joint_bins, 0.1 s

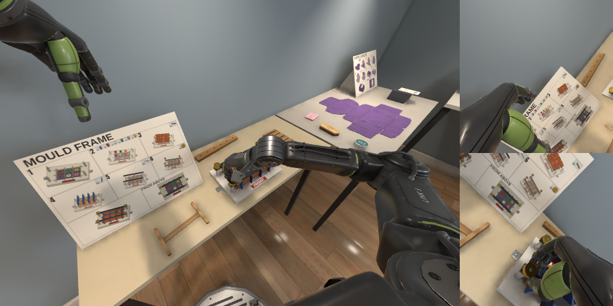R joints 65 55 -71 125 53 -68 41, 443 -147 87, 1 -1 -100, 87 49 0, 11, tips 13 33 123, 24 64 125, 5 54 122, -10 43 56, -22 42 51. L joints 124 37 -77 101 90 -102 64, 443 125 424, 0 0 -100, -100 0 0, 96, tips 15 12 123, 21 -106 124, 4 -106 125, -13 -107 122, -28 -104 102. Torso joints 355. Base. Camera 103 -28 549, 70 -21 -68, -29 -96 0

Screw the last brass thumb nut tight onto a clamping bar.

129 128 128 128 129 128 128 0 124 120 132 129 134 131 128 128 128 128 128 128 128 128 128 128 128 128 128 128 128 128 255 128 128 128 128 128 128 128 128 128 128 128 128 128 128 128 128 128 128 128
